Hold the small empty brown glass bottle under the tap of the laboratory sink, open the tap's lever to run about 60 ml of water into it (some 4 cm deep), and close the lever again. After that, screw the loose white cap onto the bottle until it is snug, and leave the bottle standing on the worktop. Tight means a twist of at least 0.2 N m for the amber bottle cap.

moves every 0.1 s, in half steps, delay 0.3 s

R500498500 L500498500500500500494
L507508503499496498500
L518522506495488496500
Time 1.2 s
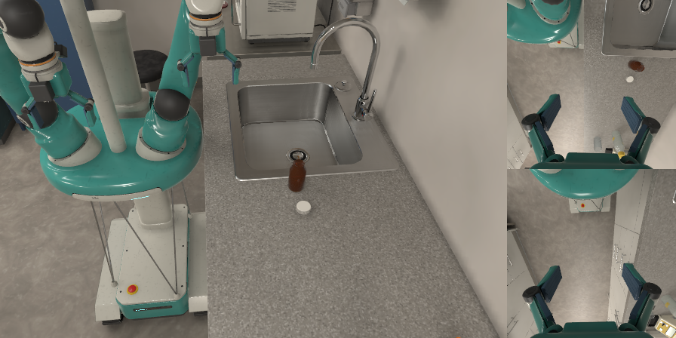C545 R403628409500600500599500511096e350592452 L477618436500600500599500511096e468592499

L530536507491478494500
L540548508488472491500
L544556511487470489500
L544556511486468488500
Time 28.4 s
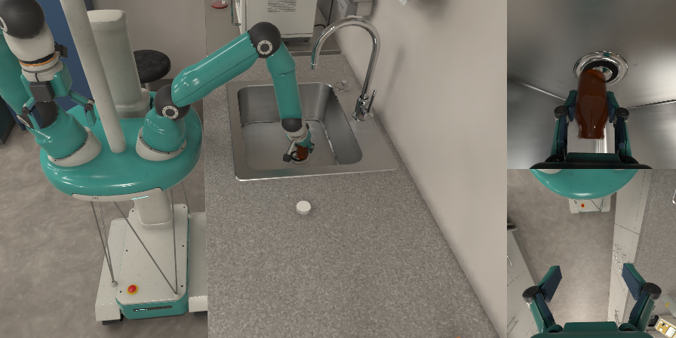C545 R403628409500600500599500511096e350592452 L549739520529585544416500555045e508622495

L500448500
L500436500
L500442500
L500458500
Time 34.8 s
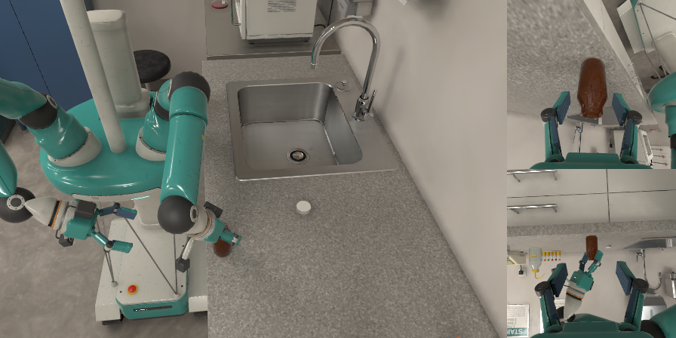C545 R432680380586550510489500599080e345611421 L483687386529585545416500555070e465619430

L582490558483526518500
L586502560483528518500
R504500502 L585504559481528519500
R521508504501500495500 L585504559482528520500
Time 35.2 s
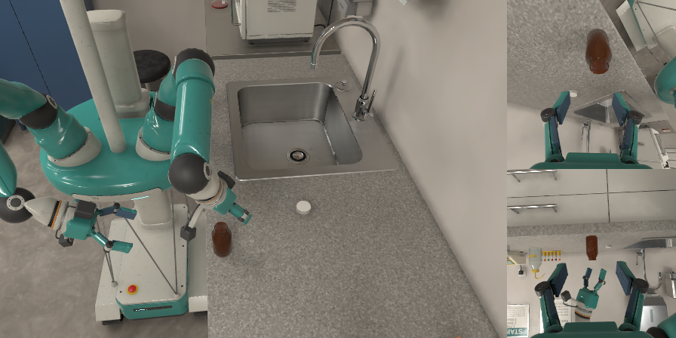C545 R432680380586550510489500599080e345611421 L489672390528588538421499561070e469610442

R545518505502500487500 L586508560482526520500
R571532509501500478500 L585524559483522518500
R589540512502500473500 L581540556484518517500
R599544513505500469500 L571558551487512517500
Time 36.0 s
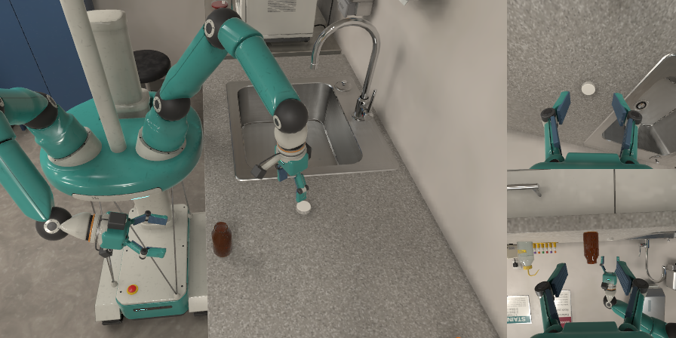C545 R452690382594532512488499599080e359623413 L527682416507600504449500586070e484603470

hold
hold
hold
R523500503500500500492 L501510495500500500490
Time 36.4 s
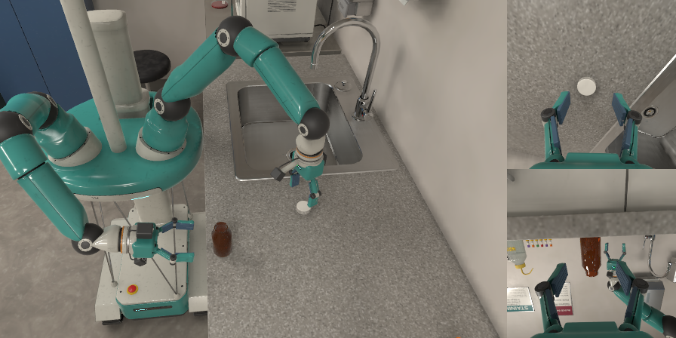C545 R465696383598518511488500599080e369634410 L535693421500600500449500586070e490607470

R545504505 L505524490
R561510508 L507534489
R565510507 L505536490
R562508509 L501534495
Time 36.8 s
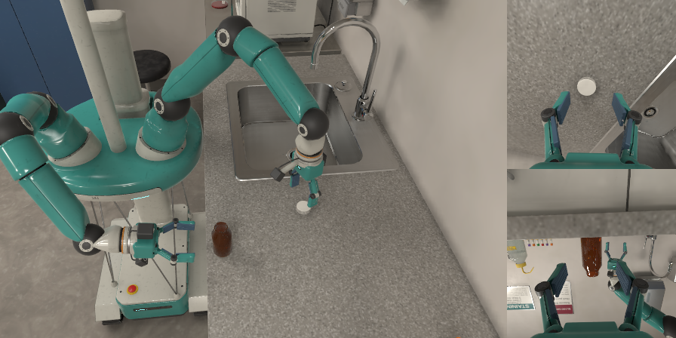C545 R466696383598517511489500599080e370635410 L535694421500600500449500586070e490607470

R549506508 L500526500
R528502504 L499514503
hold
hold
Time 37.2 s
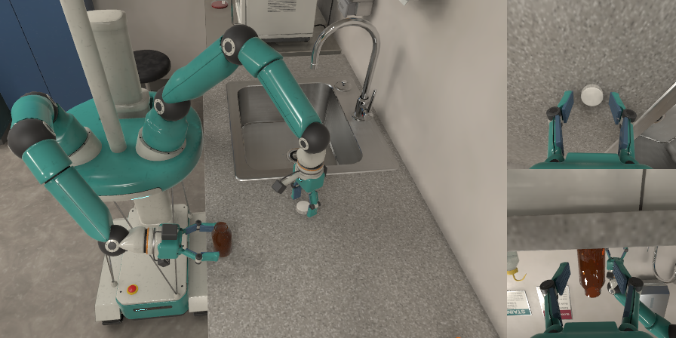C545 R480698385598517511488500599072e380641412 L536702419500600500449500586060e493611466

R498498501500500500460 L500496500500500500460
R498498501500500500460 L500498500500500500460
R498498501500500500460 L500498500500500500460
L498498501500500500460
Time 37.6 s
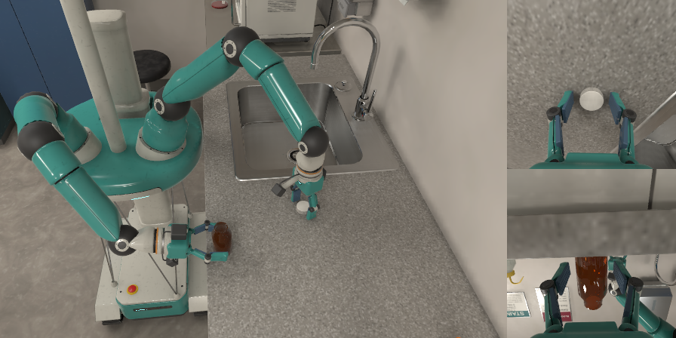C545 R483699385598517511489500599072e382642413 L536704419500600500449500586060e494612466

R501496502500500500460 L501498502500500500460
R501496502500500500460 L501498502500500500490
R501498502500500500490 L501498502500500500490
R500498500500500500490 L498498501500500500490
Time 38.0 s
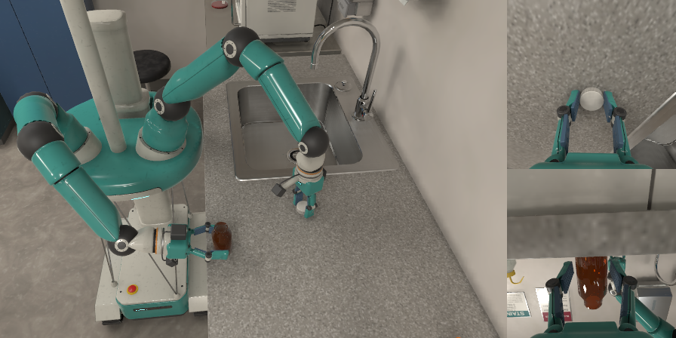C545 R483699385598517511489500599056e382642413 L536704419500600500449500586038e494612466

R500498500500500500490
hold
hold
hold
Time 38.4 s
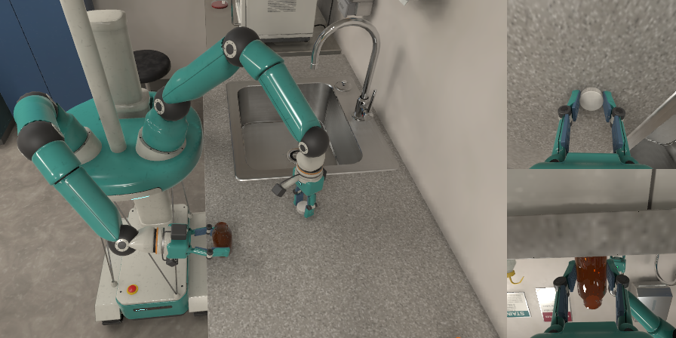C545 R483699385598517511489500599046e382642413 L536704419500600500449500586037e494612466

hold
hold
hold
hold
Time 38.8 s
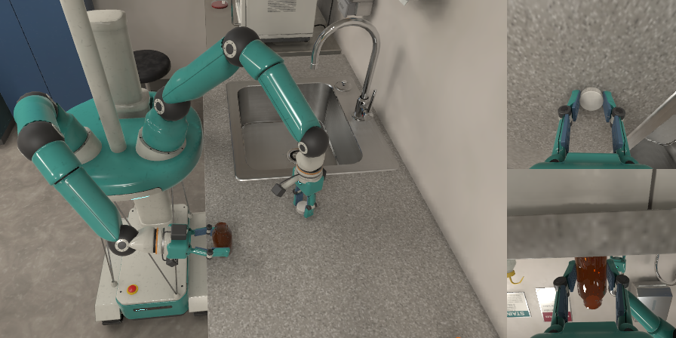C545 R483699385598517511489500599046e382642413 L536704419500600500449500586037e494612466

hold
L492480495500504500500
L484460489500506500500
L472438482500510500500
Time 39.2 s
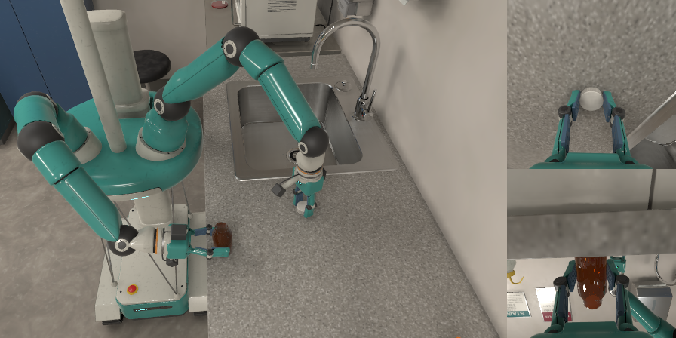C545 R483699385598517511489500599046e382642413 L536704419500600500449500586037e494612466

L463422478498514501500
L459414475498514501500
L457414472501514502500
L448424464501518502500
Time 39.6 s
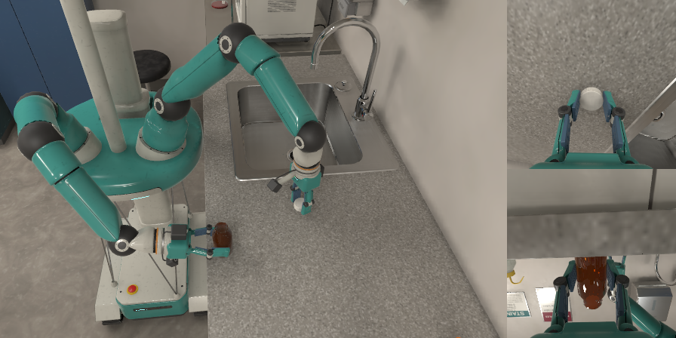C545 R483699385598517511489500599046e382642413 L534699417500600501452500588037e491609467

L437438458500520500500
L429458452500522500500
L421476447500524500500
L417492445501524502500
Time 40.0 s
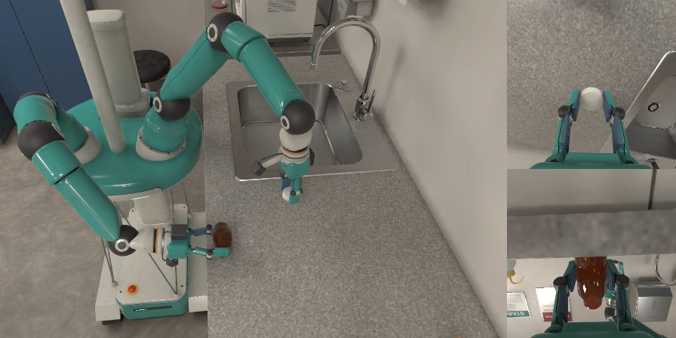C545 R483699385598517511489500599046e382642413 L523679410500600500464500593037e484603468

L417500445499524503500
R500498500 L420502445498522501500
L422502449498522501500
L437502458498518501500
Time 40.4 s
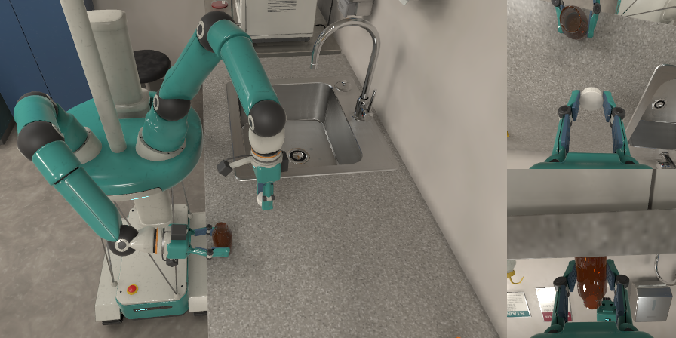C545 R483699385598517511489500599046e382642413 L508673400501600500479500598037e479602464

L456500470500512500500
L477500486500506500500
hold
hold
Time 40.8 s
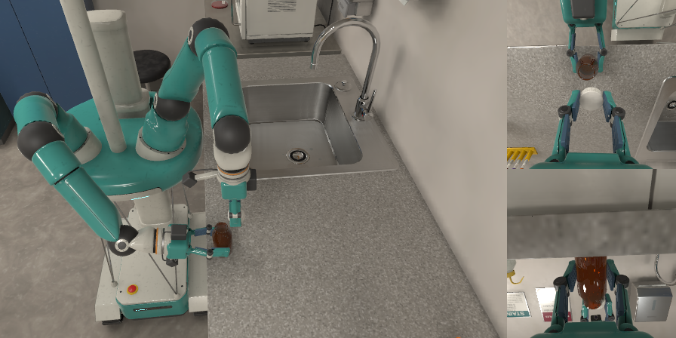C545 R483699385598517511489500599046e383643413 L490674387501600500497500600037e475603457

hold
hold
L489504502
L479512501
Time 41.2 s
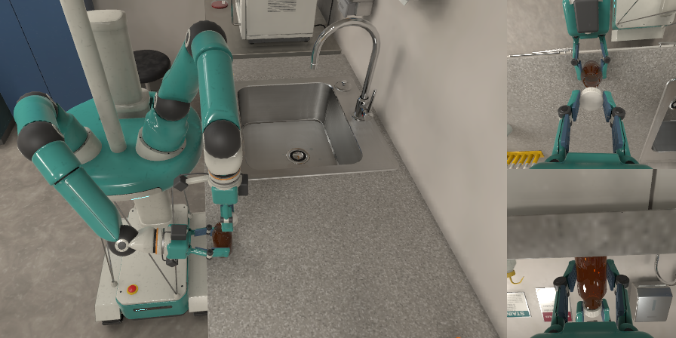C545 R483699385598517511489500599046e382643413 L487674385501600500499500600037e474603455

L477516500
L481518500
L488518500
L496516500499498503500
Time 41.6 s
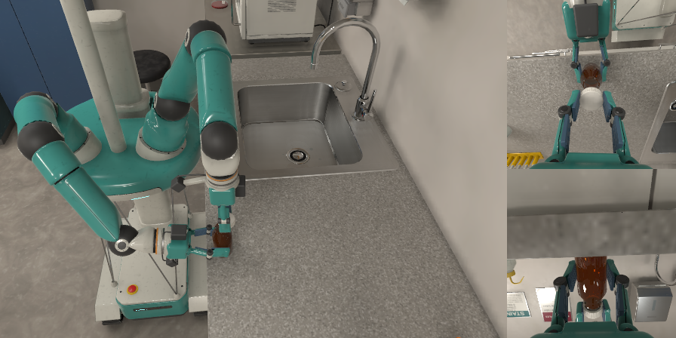C545 R483699385598517511489500599046e382643413 L485676385501600500499500600037e474603455

L501510502498480501500
L501502502500462500500
L501498502500454500500
L499498503500452500500
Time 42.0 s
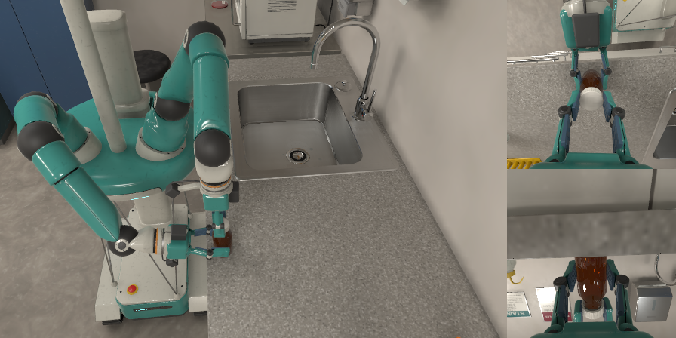C545 R483699385598517511489500599046e382643413 L482680385500600500499500600037e473603454

L498498501500452500500
L498498501500452500500
L497498499500452500500
L499498498500452500500
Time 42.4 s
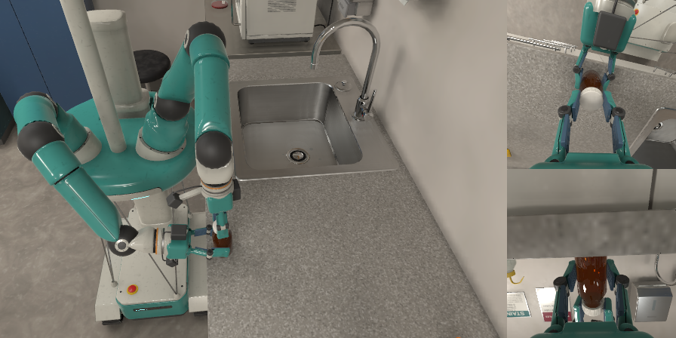C545 R483699385598517511489500599046e382642413 L483681385500600500472500596037e473603454

L499498498500452500500
L502500499500454500500
L501504502500460500500
L501508502500470500500
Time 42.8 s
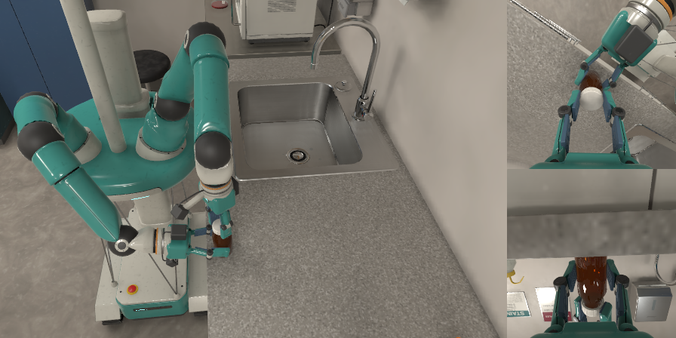C545 R483699385598517511489500599046e382643413 L482681385500600500436500577037e473604454

L499506503500484500500
hold
hold
L499504503500546500500
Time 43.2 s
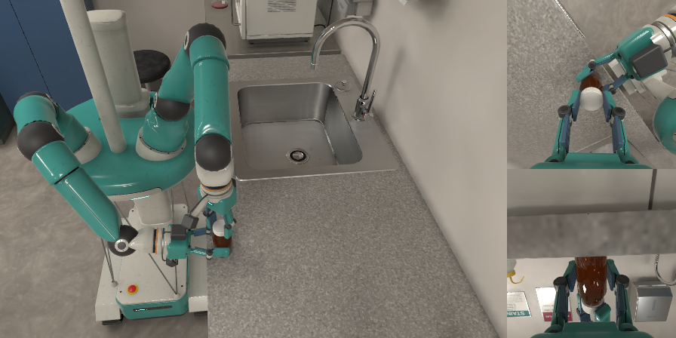C545 R483699385598517511489500599046e382642413 L483682385500600500416500554037e474604453

L499504503500592500500
L499504503501610502500
L499504503501612502500
L500504504500612500500
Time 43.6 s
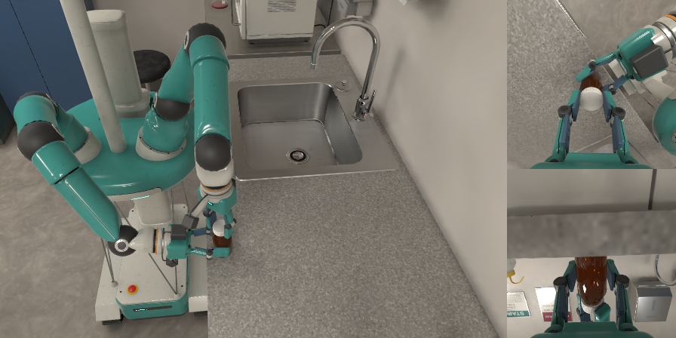C545 R483699385598517511489500599046e382643413 L483682385501600500422500562037e473604453

L502502503500612500500
L502502503501612502500
L502502503500612500500
L502502503500612500500
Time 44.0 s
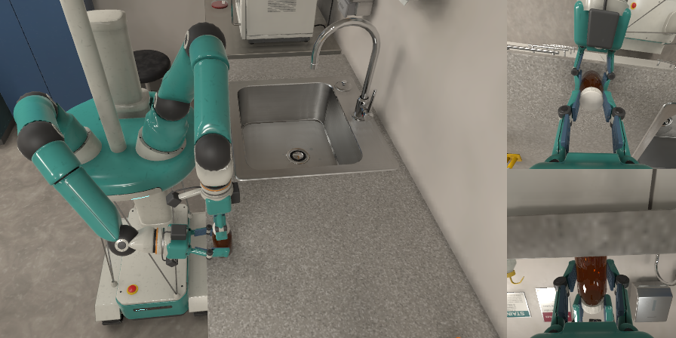C545 R483699385598517511489500599046e382642413 L482682385501600500491500600037e473604454

L504502502500614500500
L503502501500612500500
L503502501500612500500
L503502501500612500500
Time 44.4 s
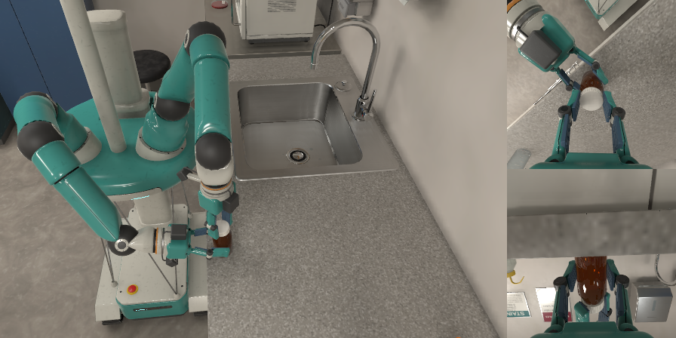C545 R483699385598518511489500599046e382642413 L483682386500600500567500574037e474603454

L503502501500612500500
L502502499500612500500
L502502499500612500500
L502502499500614500500
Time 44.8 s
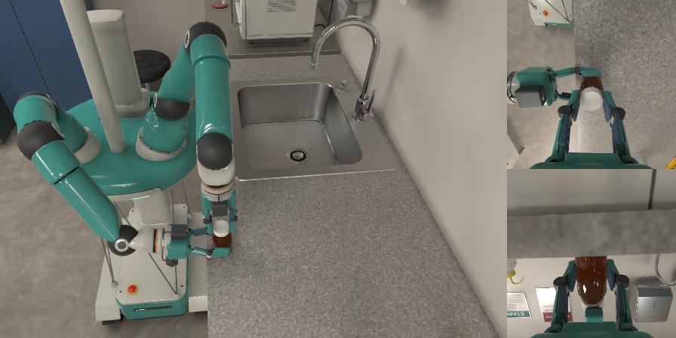C545 R483699385598518511489500599046e382642413 L483683386500600500600500502037e474604454

L501502497500614500500
L501502497499612498500
L501502497499612498500
L499502498500612500500
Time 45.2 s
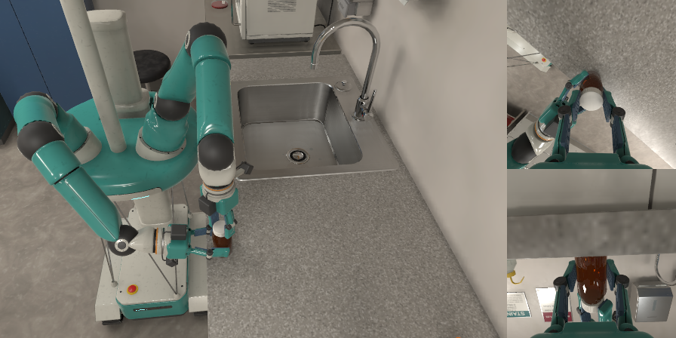C545 R483699385598517511489500599046e382642413 L483683386500600500569500428037e474604454

L499502498500608500500
L499502498498590501500
L499502498498568501500
L499502498500548500500
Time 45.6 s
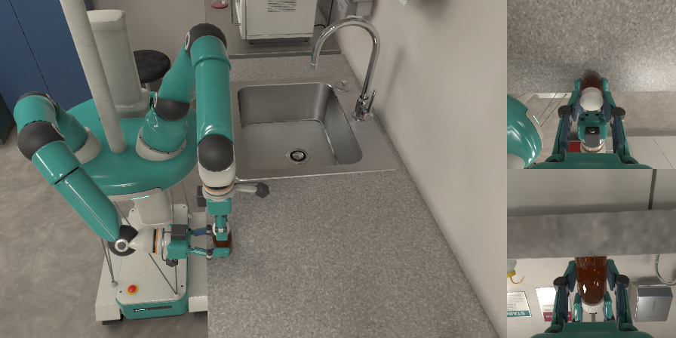C545 R483699385598517511489500599046e382643413 L483683385500600500505500400037e474604453

L497502499500536500500
L498502501498522501500
hold
hold
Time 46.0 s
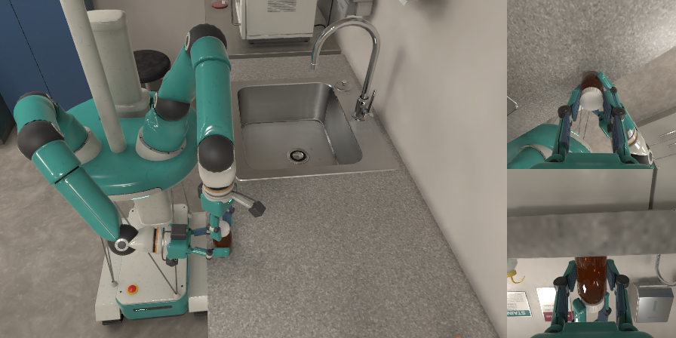C545 R483699385598517510490500599046e382642413 L483683385500600501447500415037e474604453

R501498502500496500534 L498502501500506500525
hold
hold
L500498500
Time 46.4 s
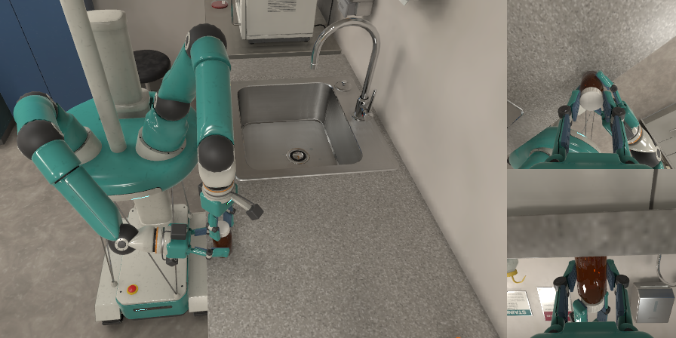C545 R483699385598517509490500600046e382642413 L483683385500600500441500419037e474604453

hold
hold
R496498500 L501494502
R481494500 L501474502
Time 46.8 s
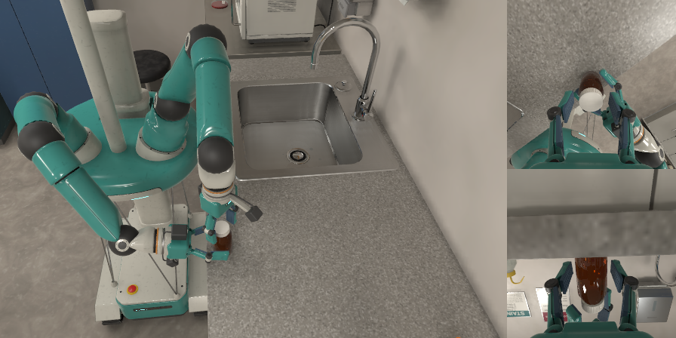C545 R483699385598517511489500599071e383642413 L483684385500600500440500420063e474604453

R464490498 L503448501
R443482495 L516422504
R428474492 L532408506
R422462491 L534420505
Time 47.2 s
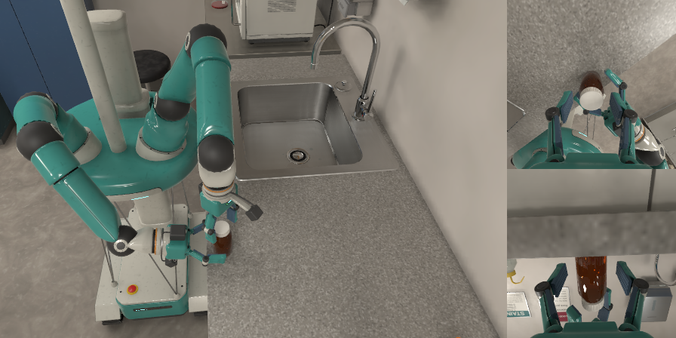C545 R482699385598518511489500599080e381642412 L483682385500600500439500421062e474604454

R428454492 L528442504
R443460495 L516470504
R461472498 L507490503
R481484500
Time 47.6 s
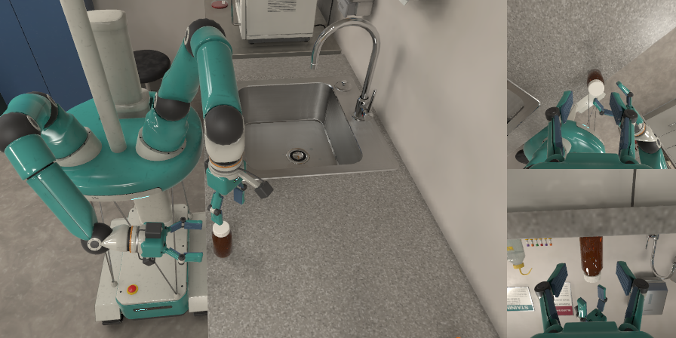C545 R467694383598517511489500599080e370634411 L489665385500600500439500421062e473602456

L500498500
hold
hold
hold
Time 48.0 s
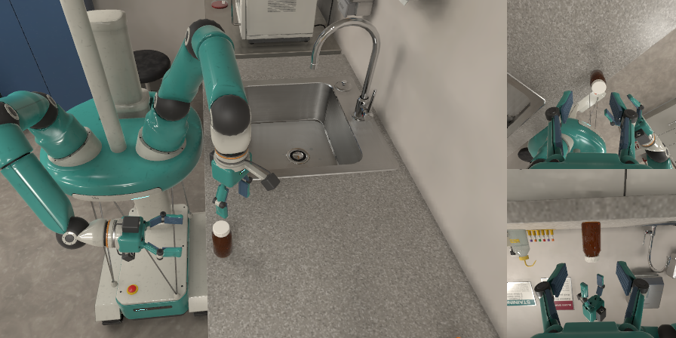C545 R458688382598518511489500599080e363628411 L491661386500600500439500421062e474603456

hold
hold
hold
hold
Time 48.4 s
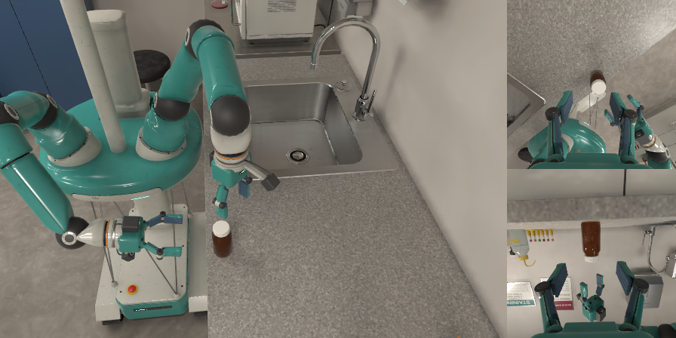C545 R458688382598517511489500599080e363628411 L491661386500600500439500421062e474603456

hold
hold
hold
hold
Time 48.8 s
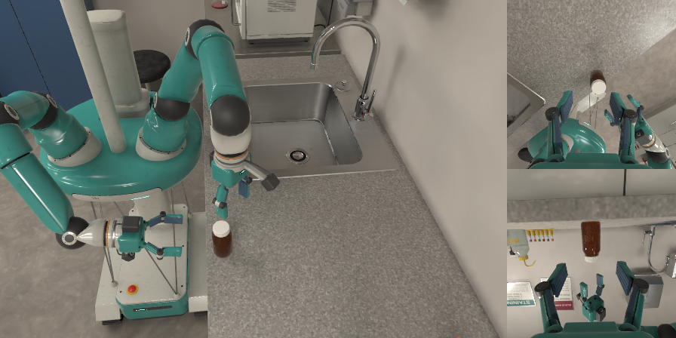C545 R458688382598517511489500599080e363628411 L491661386500600500439500421062e474603456

hold
hold
hold
hold
